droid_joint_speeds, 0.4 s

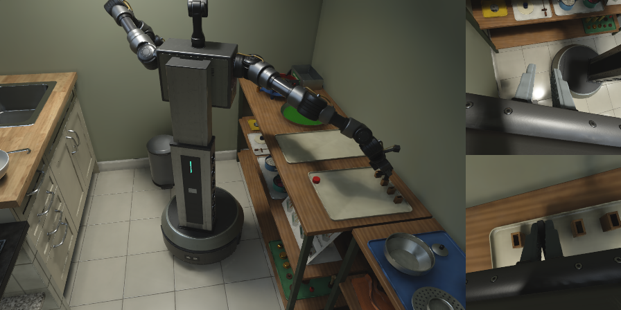R joints 97 134 -123 44 -23 21 -90, -171 -951 83, 21 -62 -76, -94 -33 1, 8. L joints -48 136 15 119 -3 27 -112, 449 247 196, -2 -64 -77, -100 3 -1, 24. Torso joints 759. Base. Camera -1430 -431 1061, 78 13 -62, 18 -98 2

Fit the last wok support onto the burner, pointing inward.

[-0.39, 0.20, 0.44, 0.73, -0.18, -0.18, 0.00, 1.00, 0.01, 0.01, 0.01, 0.01, 0.00, 0.00, 0.02, 0.78, -0.003, 0.000, 0.000, 0.000]
